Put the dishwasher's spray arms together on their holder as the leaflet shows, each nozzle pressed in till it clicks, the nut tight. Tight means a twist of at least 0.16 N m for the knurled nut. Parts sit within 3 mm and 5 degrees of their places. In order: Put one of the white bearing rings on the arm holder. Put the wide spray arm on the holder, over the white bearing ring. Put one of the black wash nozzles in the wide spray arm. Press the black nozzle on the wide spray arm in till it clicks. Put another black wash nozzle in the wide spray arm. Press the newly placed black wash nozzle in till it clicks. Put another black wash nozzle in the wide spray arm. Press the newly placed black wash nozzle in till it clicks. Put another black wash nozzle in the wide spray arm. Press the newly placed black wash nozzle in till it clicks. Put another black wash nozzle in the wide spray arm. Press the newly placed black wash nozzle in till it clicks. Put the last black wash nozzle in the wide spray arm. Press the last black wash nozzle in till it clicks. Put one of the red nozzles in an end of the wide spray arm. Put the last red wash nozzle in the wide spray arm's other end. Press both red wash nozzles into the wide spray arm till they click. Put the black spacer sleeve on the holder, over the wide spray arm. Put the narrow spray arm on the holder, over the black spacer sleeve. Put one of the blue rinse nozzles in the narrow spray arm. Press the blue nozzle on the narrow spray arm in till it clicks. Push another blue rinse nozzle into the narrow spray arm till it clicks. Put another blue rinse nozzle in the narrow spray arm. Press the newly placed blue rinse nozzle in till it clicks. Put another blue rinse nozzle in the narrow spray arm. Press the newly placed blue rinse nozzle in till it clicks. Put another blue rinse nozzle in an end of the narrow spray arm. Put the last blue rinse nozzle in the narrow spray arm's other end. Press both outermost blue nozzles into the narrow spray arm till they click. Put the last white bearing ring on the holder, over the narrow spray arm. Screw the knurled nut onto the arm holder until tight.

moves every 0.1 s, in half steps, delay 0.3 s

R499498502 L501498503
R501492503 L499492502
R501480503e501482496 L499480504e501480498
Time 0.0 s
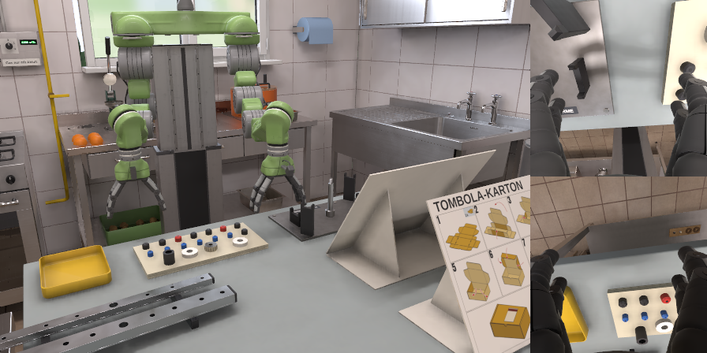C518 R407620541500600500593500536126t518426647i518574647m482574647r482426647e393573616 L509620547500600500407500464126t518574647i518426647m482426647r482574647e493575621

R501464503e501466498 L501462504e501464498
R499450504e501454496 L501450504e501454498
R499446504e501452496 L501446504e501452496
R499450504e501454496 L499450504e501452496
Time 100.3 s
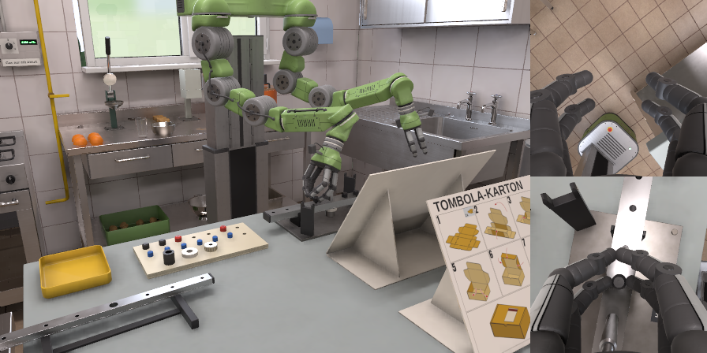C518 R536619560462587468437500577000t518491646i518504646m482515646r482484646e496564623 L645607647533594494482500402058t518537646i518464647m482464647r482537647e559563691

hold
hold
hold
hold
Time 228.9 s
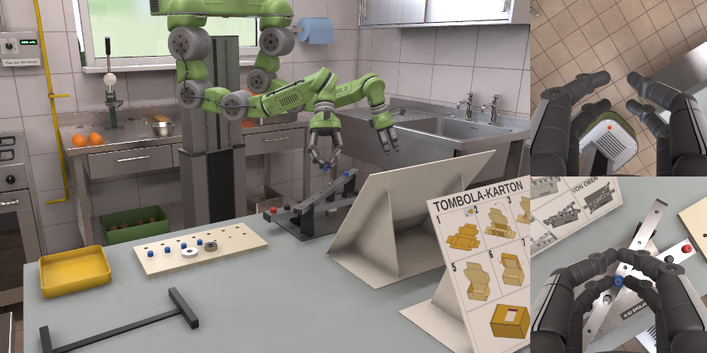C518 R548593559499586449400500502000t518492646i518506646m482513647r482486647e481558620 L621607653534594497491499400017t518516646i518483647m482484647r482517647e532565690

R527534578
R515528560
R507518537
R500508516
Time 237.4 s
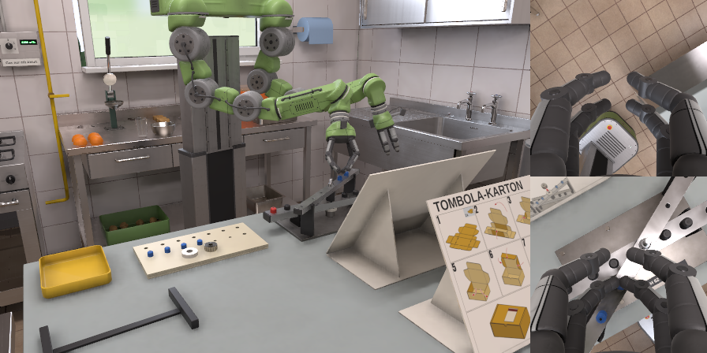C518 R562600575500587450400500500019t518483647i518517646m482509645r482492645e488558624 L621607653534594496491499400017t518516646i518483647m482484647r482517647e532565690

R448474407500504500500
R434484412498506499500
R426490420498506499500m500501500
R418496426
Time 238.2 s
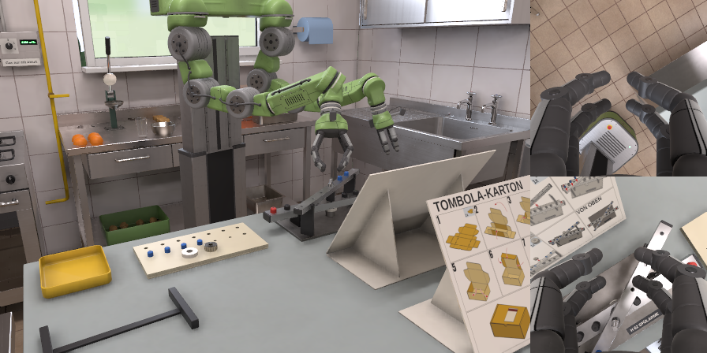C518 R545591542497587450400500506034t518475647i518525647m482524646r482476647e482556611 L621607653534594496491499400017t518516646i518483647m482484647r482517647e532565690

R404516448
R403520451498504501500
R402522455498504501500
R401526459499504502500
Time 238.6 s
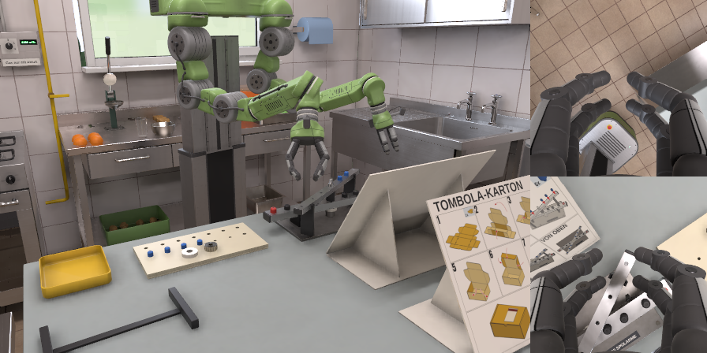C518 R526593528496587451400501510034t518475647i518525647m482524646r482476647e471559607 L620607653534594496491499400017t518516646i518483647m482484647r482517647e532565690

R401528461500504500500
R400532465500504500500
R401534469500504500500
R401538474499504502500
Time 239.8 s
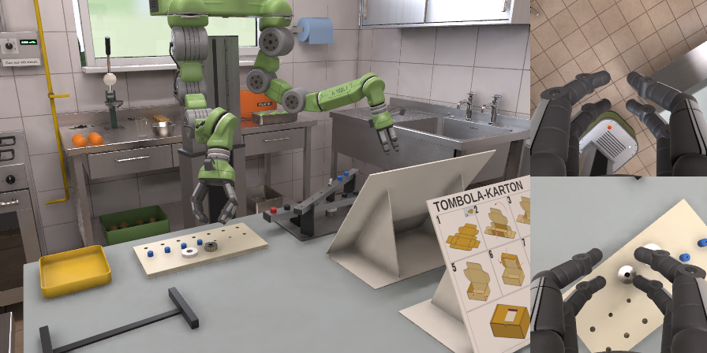C518 R464616508492587451401501516034t518475647i518525647m482524646r482476647e445573611 L620607653534594496491499400017t518516646i518483647m482484647r482517647e532565690

R457528507
R478514506
hold
hold
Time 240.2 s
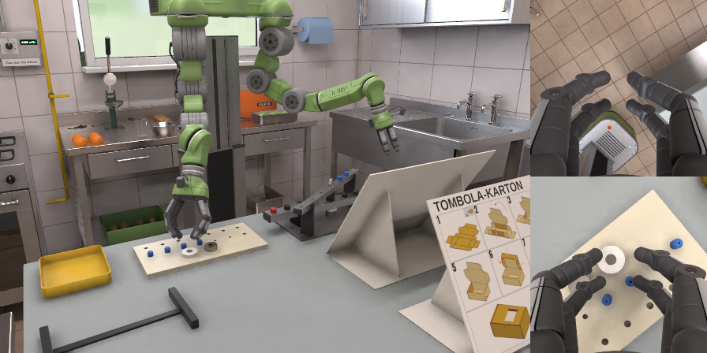C518 R446627509492587451401500517034t518475647i518525647m482524646r482476647e440576616 L620607653534594496491499400017t518516646i518483647m482484647r482517647e532565690

hold
hold
hold
hold
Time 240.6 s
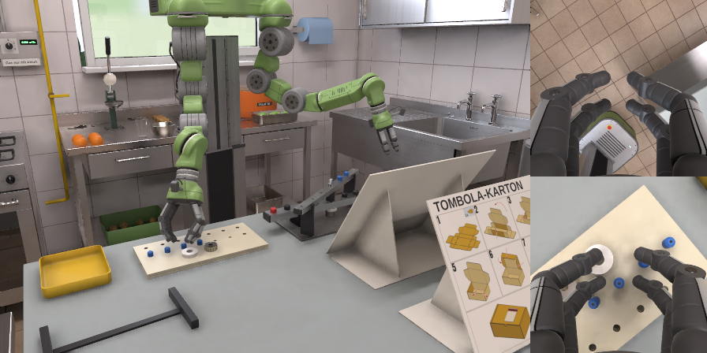C518 R444628509491587451401500517034t518475647i518525647m482524646r482476647e439577616 L620607653534594496491499400017t518516646i518483647m482484647r482517647e532565690

R501498502
hold
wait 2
R498508501t500506500i500495500m500496500r500505500
R499518504
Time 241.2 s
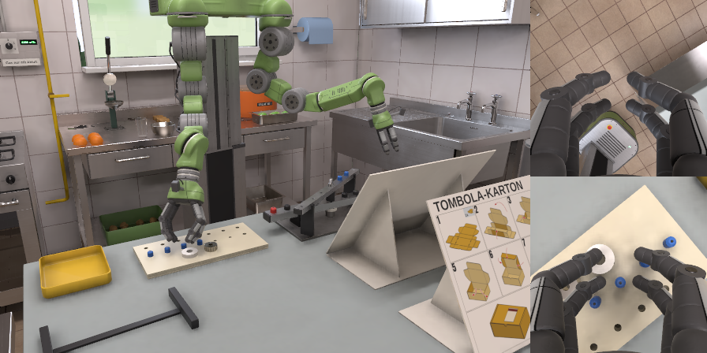C518 R444628509491587451402500517034t518475647i518525647m482524646r482476647e440577616 L620607653534594496491499400017t518516646i518483647m482484647r482517647e532565690

R498518506t500506500i500495500m500496500r500505500
R498510506t500506500i500495500m500496500r500505500
R499504504t500506500i500495500m500496500r500505500
Rt500506500i500495500m500496500r500505500
R499500502t500506500i500495500m500496500r500505500
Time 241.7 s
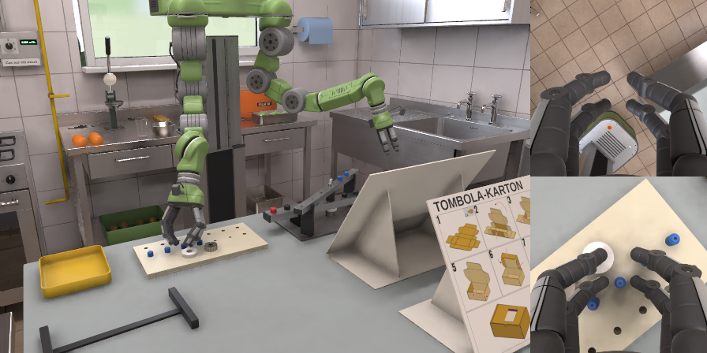C518 R444631510491587451402500517022t518482647i518520647m482520646r482481647e439578617 L620607652534594496491499400017t518516646i518483647m482484647r482517647e532565690

Rt500506500i500495500m500496500r500505500
R499502502t500506500i500495500m500495500r500505500
Rt500505500i500495500m500501500r500500499
R499504502i500495500m500501500
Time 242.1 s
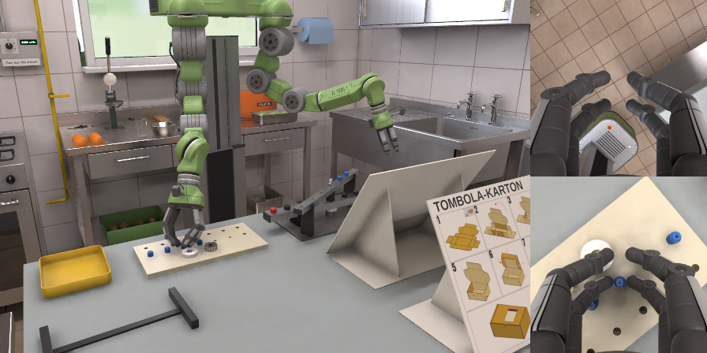C518 R444632510491587451401500517008t518490647i518514647m482516646r482487647e439578617 L620607653534594496491499400017t518516646i518483647m482484647r482517647e532565690

Ri500495500
Ri500497500m500499500
Rt500508496i500490495m500489496r500510496
Rt500511495i500486493m500485495r500514495
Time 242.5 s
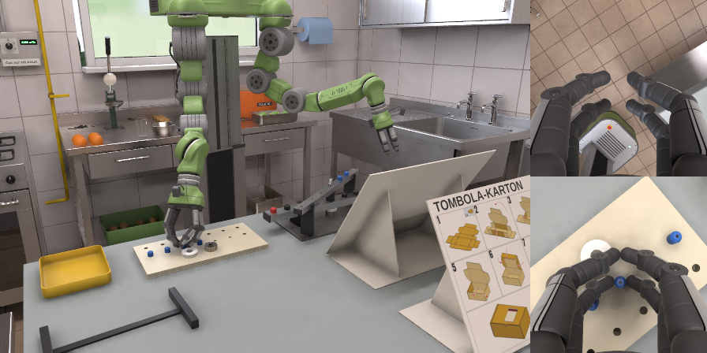C518 R444632510491587451401500517000t518495647i518509647m482516647r482487646e439578617 L620607653534594496491499400017t518516646i518483647m482484647r482517647e532565690

R499496502t500504498i500496498m500495499r500505499
R500480500i500496498m500496499r500504499
R505462497t500503498i500497498
R522444489498498499500
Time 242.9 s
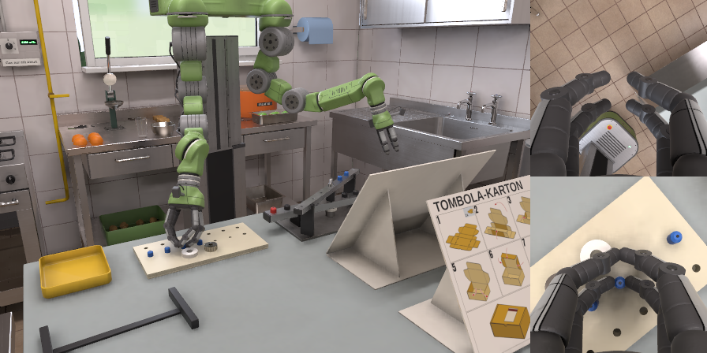C518 R444632510491587451402500517000t518496647i518508647m482514646r482488646e439578617 L620607653534594496491499400017t518516646i518483647m482484647r482517647e532565690

R541434484
R565432490500496500500
R582440503502494501500
R593446516500494500500
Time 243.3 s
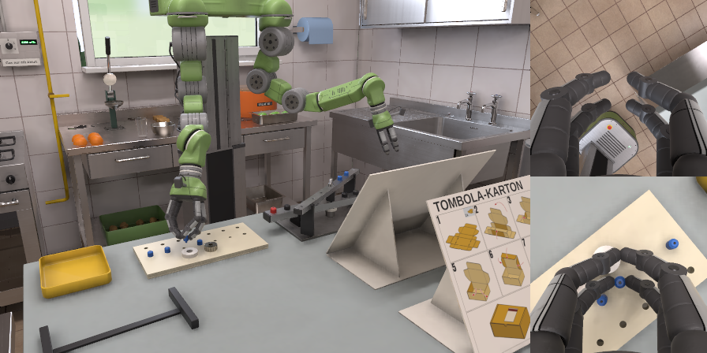C518 R448624508492586450401500516000t518496646i518509646m482515646r482488646e440576616 L620607653534594496491499400017t518516646i518483647m482484647r482517647e532565690

R597454526500494500500t500502498
R596462534501494498500t500502498
R598466536501494498500t500502499
R597472540500494500500
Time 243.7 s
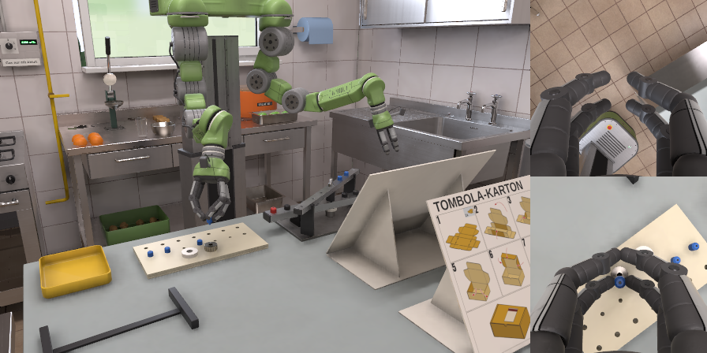C518 R466611509493586450401500513000t518496646i518509646m482515646r482488646e444572612 L620607652534594497491500400017t518516646i518483647m482484647r482517647e532565690

R596476542500494500500
R595480546501494498500
R597482549501494498500
R596484552501494498500
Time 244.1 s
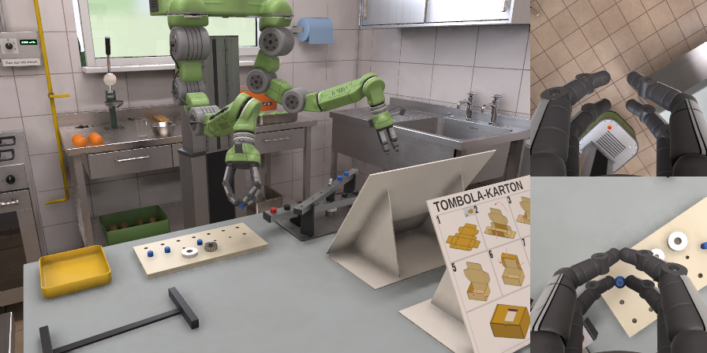C518 R489604518495586450400499508000t518495646i518508646m482515646r482488646e452570613 L620607653534594497491500400017t518516646i518483647m482484647r482517647e532565690

R593488556500494500500
R590490557500494500500
R589494561
R586498564501496498500e539482508
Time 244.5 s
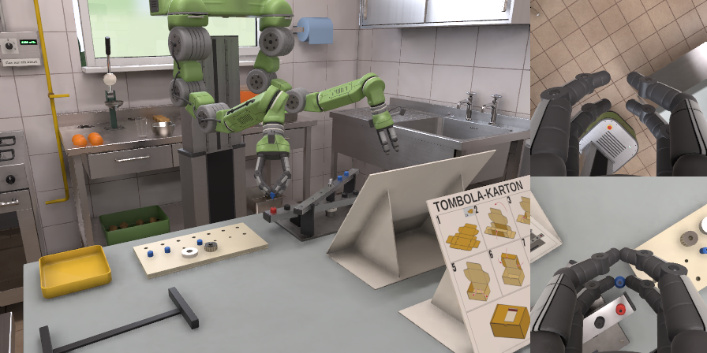C518 R507601528498586449400500505000t518495646i518508646m482515646r482488646e457568614 L620607653534594497491500400017t518516646i518483647m482484647r482517647e532565690

R584502566501496498500
R577506568502496499500
R569508568
R550508555
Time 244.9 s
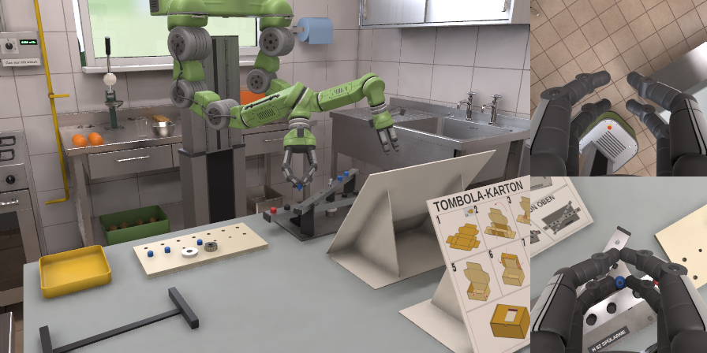C518 R529601542499586449400500501000t518495646i518508646m482515646r482488646e467565616 L620607653534594497491499400017t518516646i518483647m482484647r482517647e532565690

R531506537
R513504520
hold
hold
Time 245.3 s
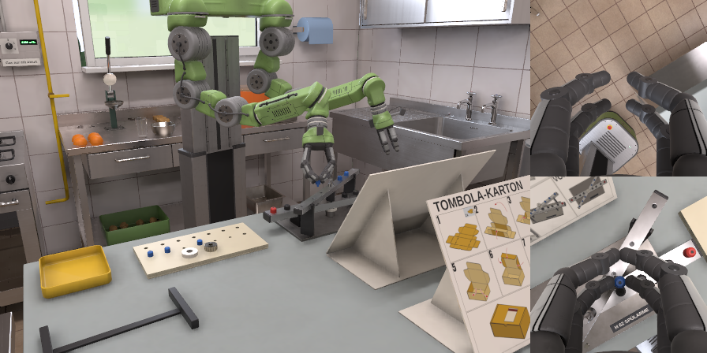C518 R541603554499586450400500501000t518495646i518508646m482515646r482488646e473564619 L621607653534594496491499400017t518516646i518483647m482484647r482517647e532565690

hold
hold
hold
hold
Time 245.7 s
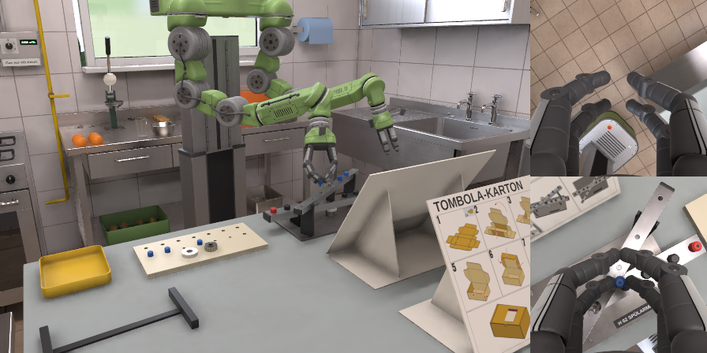C518 R541603555500587450400500500000t518495646i518508646m482515646r482488646e473564619 L620607653534594496491499400017t518516646i518483647m482484647r482517647e532565690

R496498501
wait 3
R499502489
R499504479
R498508477
R498510483
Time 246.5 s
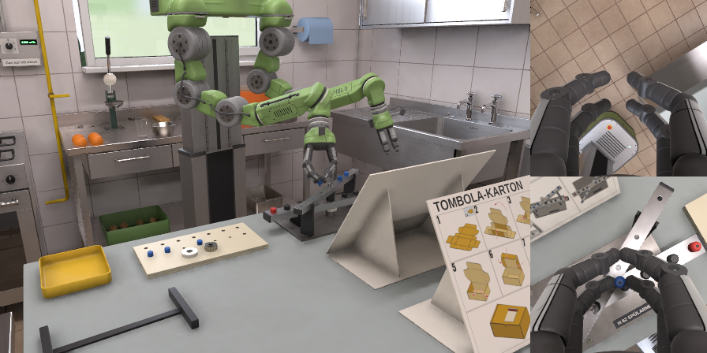C518 R541603555500587450400500500000t518495646i518508646m482515646r482488646e473564619 L620607653534594496491499400017t518516646i518483647m482484647r482517647e532565690

R498510491
R497508497498498499500
R496510501
R498510501
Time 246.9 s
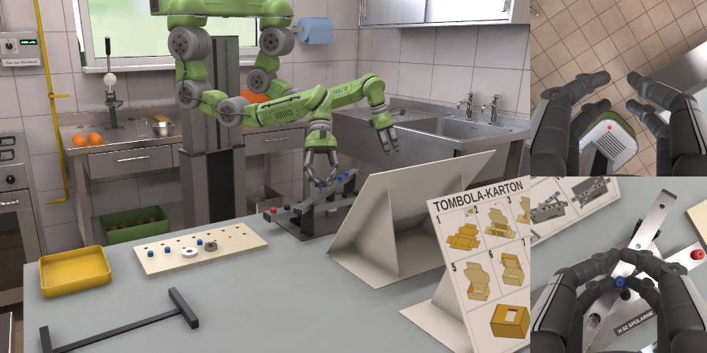C518 R542605550500587450400500501000t518495646i518508646m482515646r482488646e474564617 L621607653534594496491499400017t518516646i518483647m482484647r482517647e532565690

R498506501
R496506501
hold
hold
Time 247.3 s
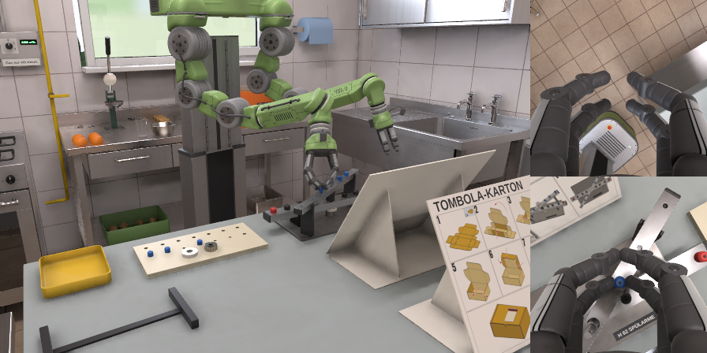C518 R542607550500586450400500500000t518495646i518508646m482515646r482488646e474565617 L620607653534594496491499400017t518516646i518483647m482484647r482517647e532565690

hold
Rt500487501i500509501m500485494r500514494
hold
Rt500490500m500486494
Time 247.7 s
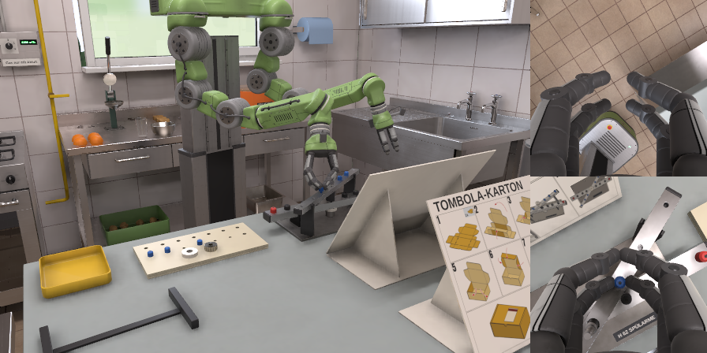C518 R542607550500586450400500500000t518495646i518508646m482515646r482488646e474565617 L621607653534594496491499400017t518516646i518483647m482484647r482517647e532565690

Ri500503500r500514494
Rt500501500
Rt500501500
hold
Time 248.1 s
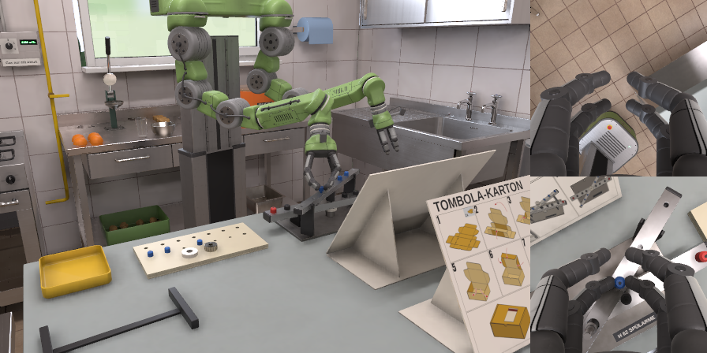C518 R542607550500586450400500500018t518483646i518517647m482514646r482488646e474565617 L621607653534594496491499400017t518516646i518483647m482484647r482517647e532565690

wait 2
R496506499
R496512499
R496516501
R496518501
R496518501
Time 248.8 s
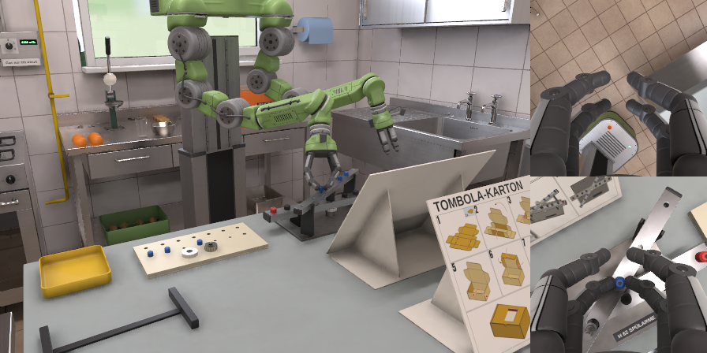C518 R542608550500586449400500500016t518484646i518517647m482514645r482488645e474565617 L620607653534594496491499400017t518516646i518483647m482484647r482517647e532565690

R496518501
hold
R494516500
hold
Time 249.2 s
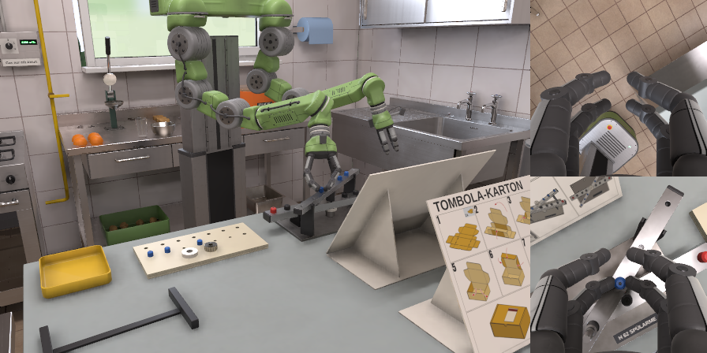C518 R542608550501586449400501500016t518484646i518517647m482514645r482489645e474565617 L620607653534594496491499400017t518516646i518483647m482484647r482517647e532565690

Rm500490497
Rm500492498r500509497
R494506500m500497499r500503499
R494498500m500501500r500499500
R496498499t500498500i500502500r500499500
R496496499t500497500i500503500m500502500r500499500
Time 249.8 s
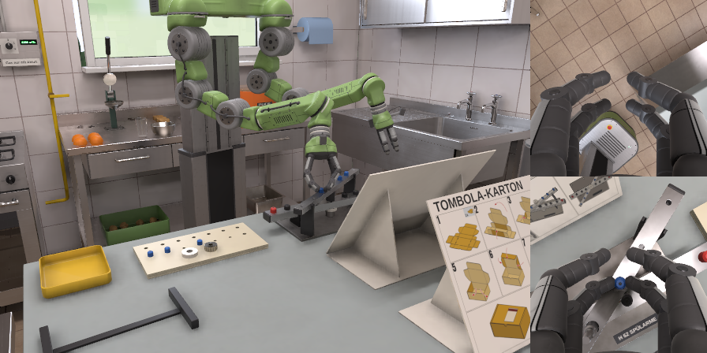C518 R542609550501586450400500500016t518484646i518517647m482514645r482488645e474565617 L621607653534594496491499400017t518516646i518483647m482484647r482517647e532565690

R496488501t500497500i500503500m500502500r500499500
R495478503r500499500
R498472501m500501500
R498474501r500497500
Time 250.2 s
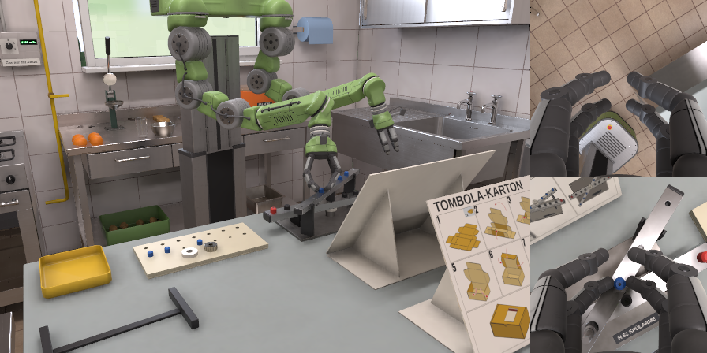C518 R542608550500586450400500500022t518481646i518519647m482516645r482486646e474565617 L621607653534594496491499400017t518516646i518483647m482484647r482517647e532565690

R498484499m500502501r500496501
Rt500499500r500496501
Rm500502501r500497501
hold
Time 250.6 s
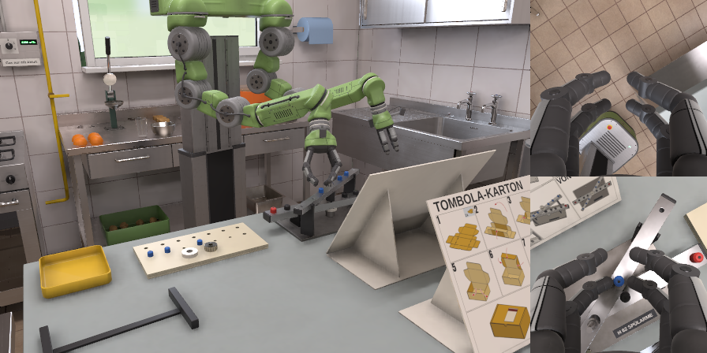C518 R541603550500586450400500500023t518481646i518520647m482518645r482483646e474564617 L620607653534594496491499400017t518516646i518483647m482484647r482517647e532565690

Rt500504500i500496500m500491500r500509500
Rm500488499r500512498
Ri500497500m500488498r500513498
Rm500492498r500508498
hold
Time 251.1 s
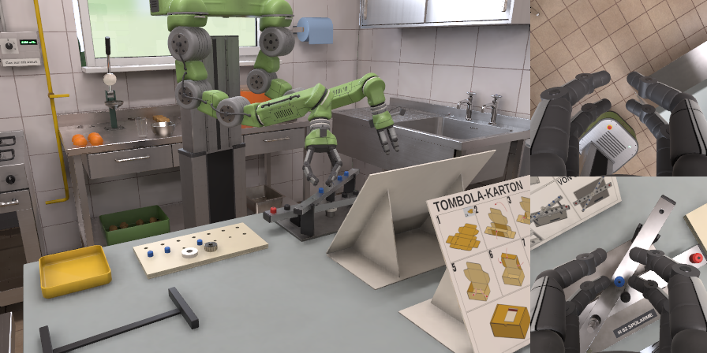C518 R542603550500586450400500500020t518482646i518518647m482515646r482485647e474563617 L621607653534594496491499400017t518516646i518483647m482484647r482517647e532565690

Rm500497499
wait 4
R498502501
R498508501
R498508501
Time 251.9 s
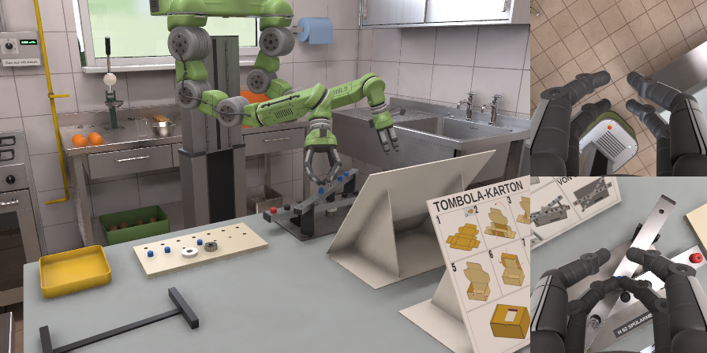C518 R542603550500586450400500500016t518484646i518516647m482507645r482493645e474563617 L621607653534594496491499400017t518516646i518483647m482484647r482517647e532565690

R496506501
R496506501
R496508501
R496512501r500504499
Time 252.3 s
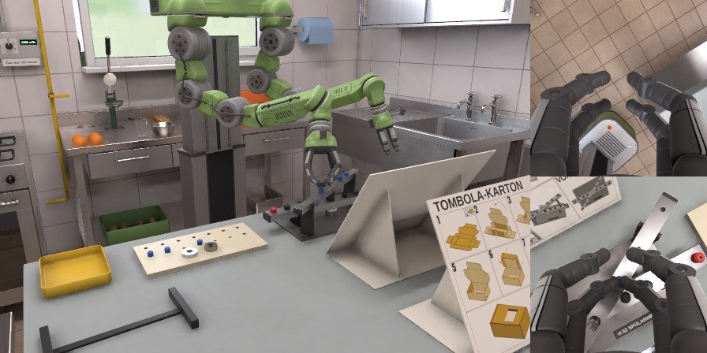C518 R542605550500586450400500500016t518484646i518516647m482507645r482493645e474564617 L621607653534594496491499400017t518516646i518483647m482484647r482517647e532565690

R496520501m500495498r500506498
R496520501m500492498r500508497
R496518501m500490497r500510496
Rm500487496r500511495
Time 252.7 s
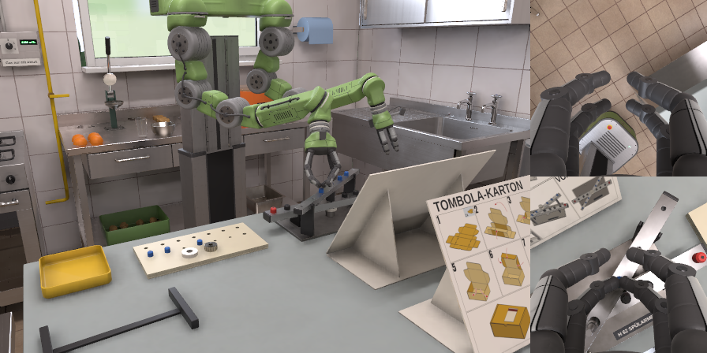C518 R541606550501586449400501500016t518484646i518516647m482507645r482493645e474564617 L620607653534594496491499400017t518516646i518483647m482484647r482517647e532565690

Rm500486495r500513494
R496514501m500490496r500511496
R496500499m500497499r500504499
R495482495t500499500i500501500m500501500r500499500
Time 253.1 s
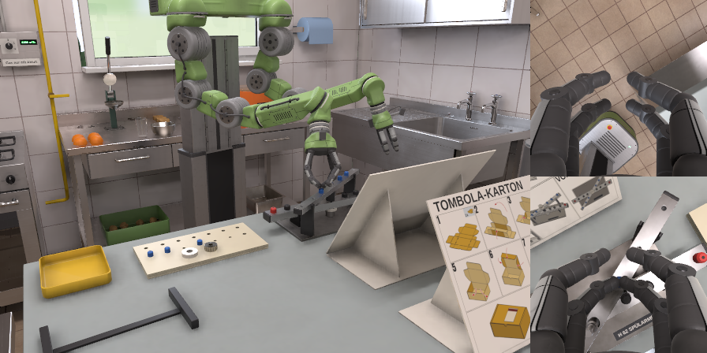C518 R541606550501586449400501500016t518484646i518516647m482507645r482493645e474564617 L620607653534594496491499400017t518516646i518483647m482484647r482517647e532565690

R489470470500502500500t500498500i500502500m500502500
R479468447500504500500t500494500i500506500m500512500r500488500
R454478432500506500500t500491500i500509500m500516501r500484501
R428490427498506499500t500494500i500506500r500486501
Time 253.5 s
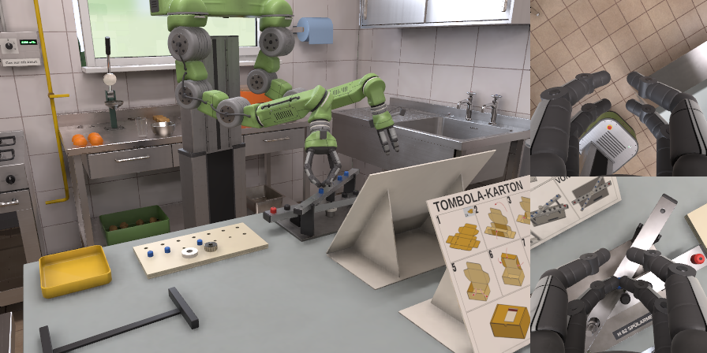C518 R541603547500587450400500500018t518483646i518517647m482508646r482493645e474563616 L621607653534594496491499400017t518516646i518483647m482484647r482517647e532565690

R412500433498506499500m500508501r500491501
R408506440500506500500
R405510446500506500500
R404512449498506499500
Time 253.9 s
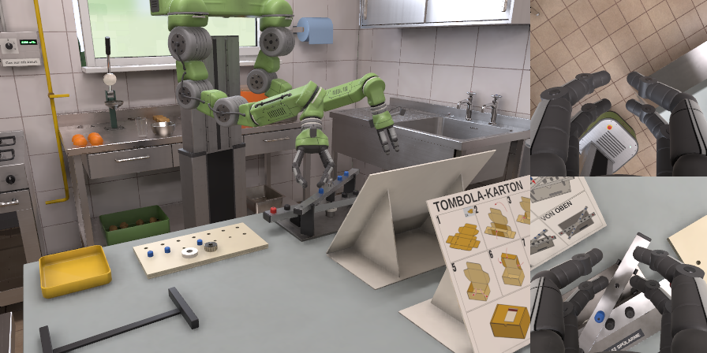C518 R528600532498587450400500504033t518475646i518524647m482523646r482477646e470563611 L621607653534594496491499400017t518516646i518483647m482484647r482517647e532565690

R402514455498506499500
R401516459500506500500
R399518461499506502500
R399520461
